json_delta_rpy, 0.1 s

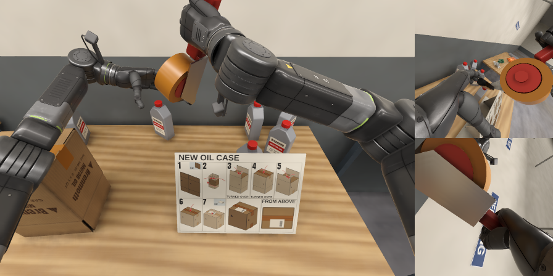R 557 -9 1380, 96 -28 5, 26 94 22, 0, tips 22 60 107, 21 39 76, 7 39 66, -9 34 62, -22 33 61. L 557 126 1194, -59 -69 -42, -76 65 0, 96, tips 15 23 117, 21 -116 117, 4 -117 119, -12 -117 115, -28 -114 95. Base. Head 0 43. Camera 78 -2 1483, 72 0 -69, 0 -100 0

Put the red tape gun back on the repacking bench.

{"right": {"position": {"x": -0.3, "y": 0.5, "z": 0.1}}, "left": {"position": {"x": -0.2, "y": 0.4, "z": 0.1}}, "base": {"forward": 2.3, "left": -9.9, "turn_left": 0.0}}
